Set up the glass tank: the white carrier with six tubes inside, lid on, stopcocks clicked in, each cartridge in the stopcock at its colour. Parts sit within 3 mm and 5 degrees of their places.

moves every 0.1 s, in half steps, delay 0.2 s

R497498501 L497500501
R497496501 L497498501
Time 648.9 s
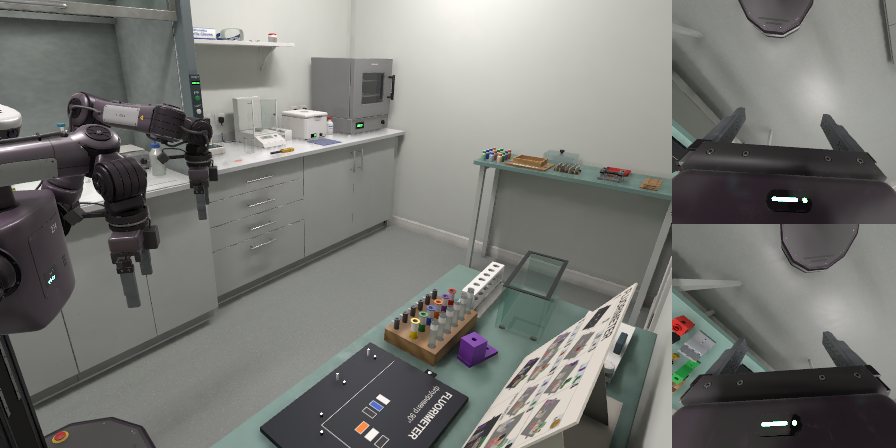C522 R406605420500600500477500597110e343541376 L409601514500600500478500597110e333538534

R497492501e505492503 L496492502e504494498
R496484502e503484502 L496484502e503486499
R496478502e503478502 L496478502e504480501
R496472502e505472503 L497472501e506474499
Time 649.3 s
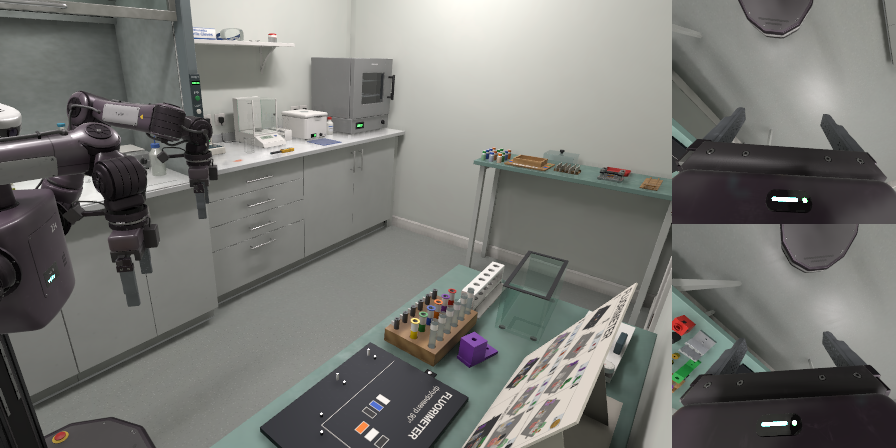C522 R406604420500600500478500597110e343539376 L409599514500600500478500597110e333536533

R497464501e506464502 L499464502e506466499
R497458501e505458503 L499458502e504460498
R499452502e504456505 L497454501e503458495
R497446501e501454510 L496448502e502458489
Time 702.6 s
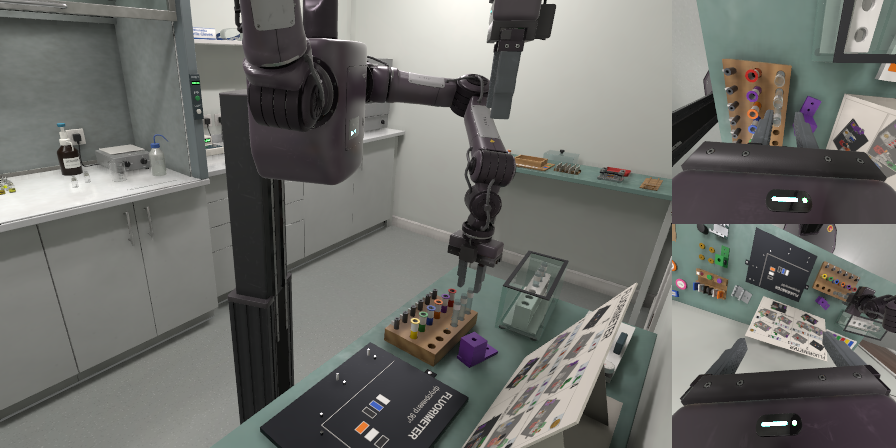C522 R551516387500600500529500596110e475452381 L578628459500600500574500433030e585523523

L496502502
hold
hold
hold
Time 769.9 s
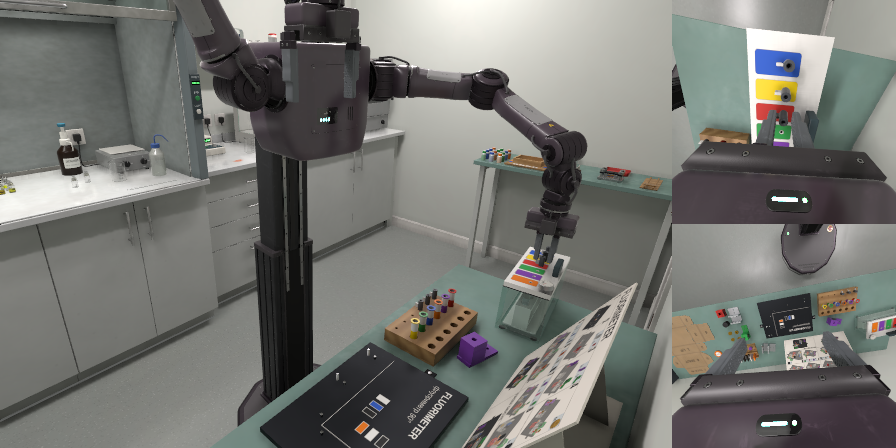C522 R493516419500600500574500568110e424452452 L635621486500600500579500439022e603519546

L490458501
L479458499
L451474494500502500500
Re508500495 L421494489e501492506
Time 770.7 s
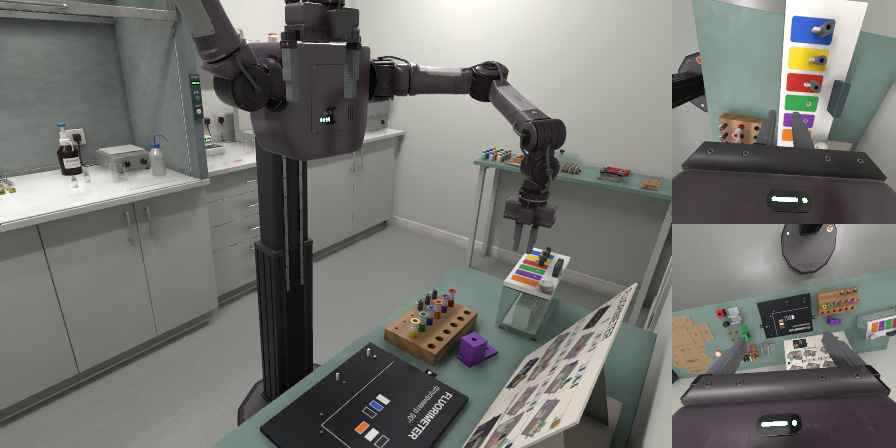C522 R493516419500600500574500568110e424452452 L614615483500600500578499437022e604515551

L398526484500504500500
L399526487500504500500e492516461
L399526487
L401528488500504500500
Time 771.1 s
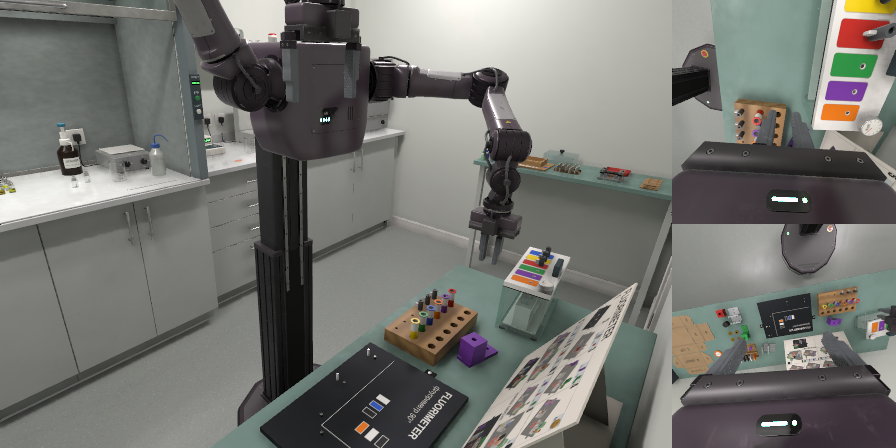C522 R493516419500600500574500568110e424452452 L592621479500600500577500436022e603519545

L401530488
L402532486499502502500
L406534487499504502500
L415534488e469528444
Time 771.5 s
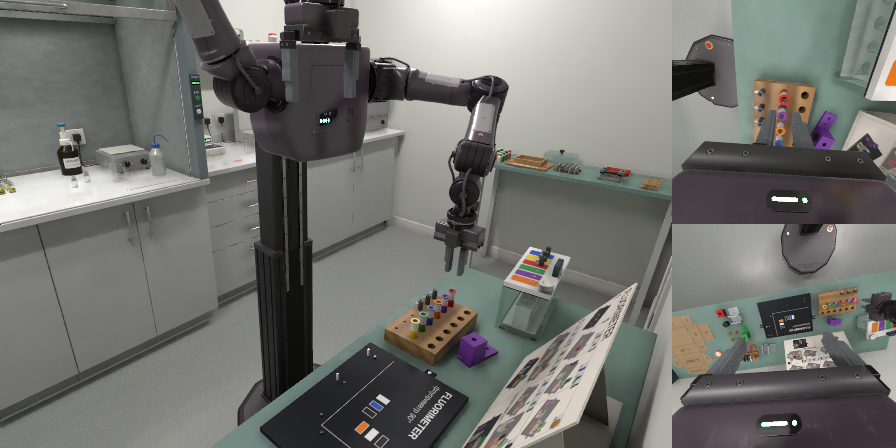C522 R493516419500600500574500568110e424452453 L570628476500600500575500434022e599525535

L439530491
L466522497
L484512502
hold
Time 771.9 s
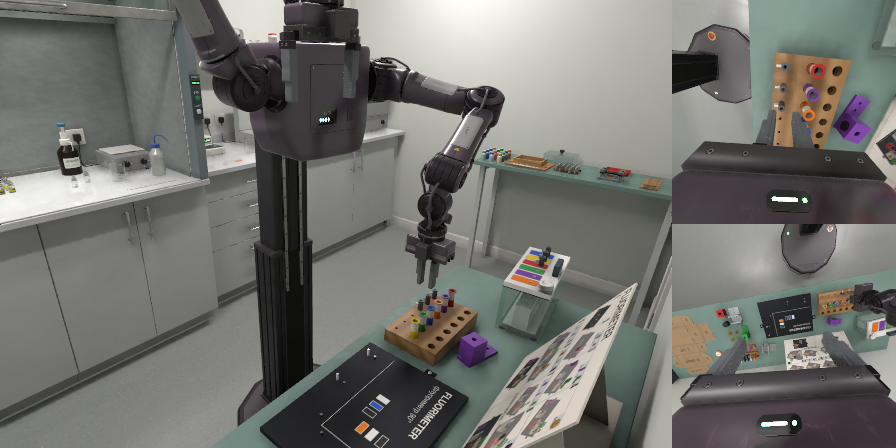C522 R493516419500600500574500568110e424452452 L556634473500600500574500433022e594530526

hold
hold
hold
hold
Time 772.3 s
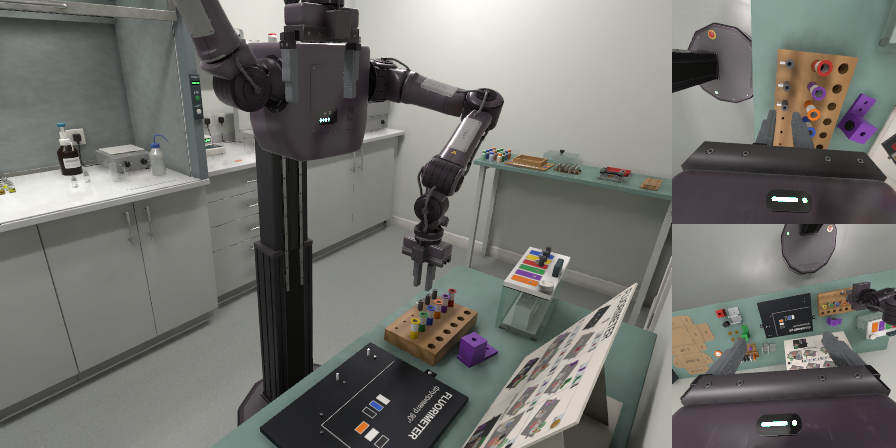C522 R493516419500600500574500568110e424452452 L556635474500600500574500433022e594531526

L501498503
hold
L502500504
hold
hold
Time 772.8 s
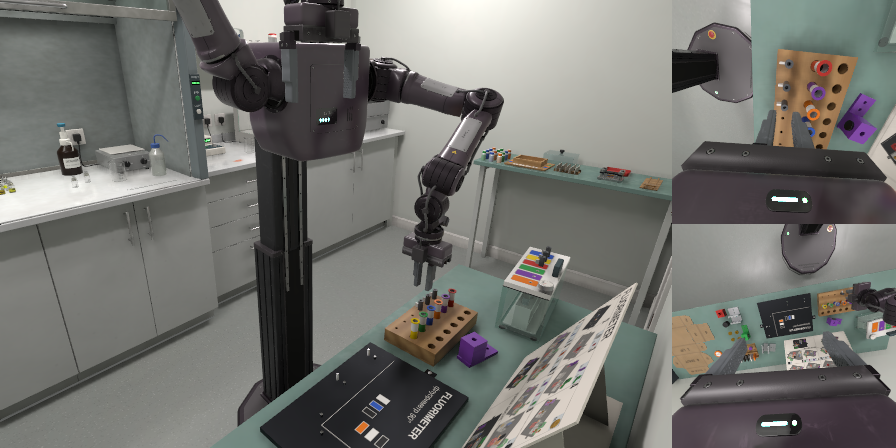C522 R493516419500600500574500568110e424452452 L556635474500600500574500433022e594531526

L499498502
L499504502
L499514502
L501530503500502500500
L499544502
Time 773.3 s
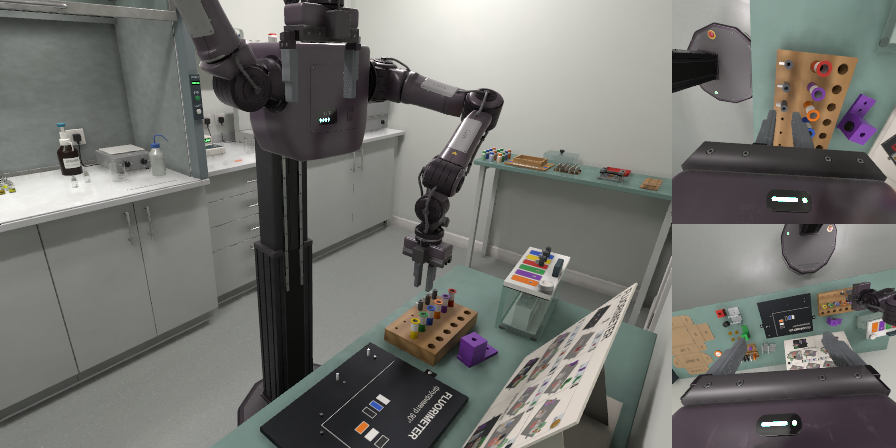C522 R493516419500600500574500568110e424452452 L556636474500600500574500433022e594532526

L499544502
L501534503
L499520504500500500485
L498510503
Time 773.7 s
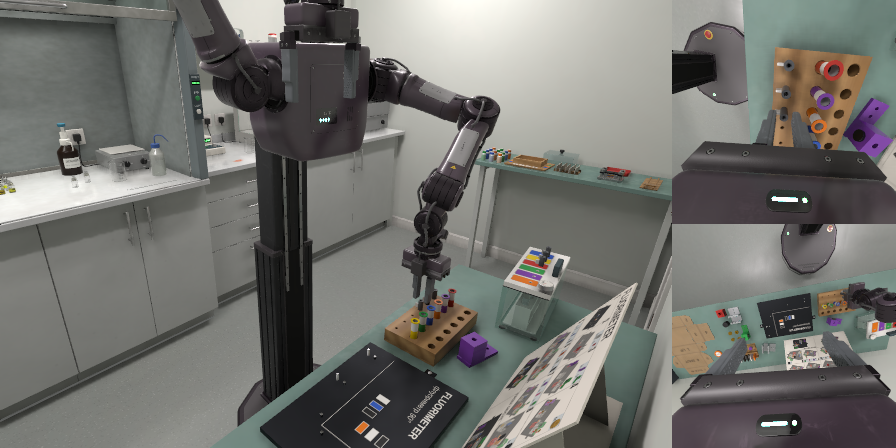C522 R493516419500600500574500568110e424452452 L556646473500600500574500432022e592537525

hold
hold
hold
hold
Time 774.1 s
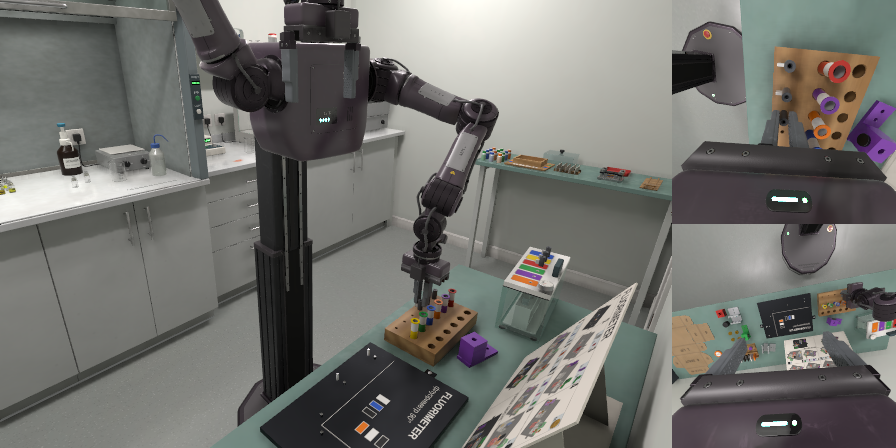C522 R493516419500600500574500568110e424452452 L556647474500600500574500432012e591537525

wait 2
L501482503
L501462503
L499440502e512464500
L503424502
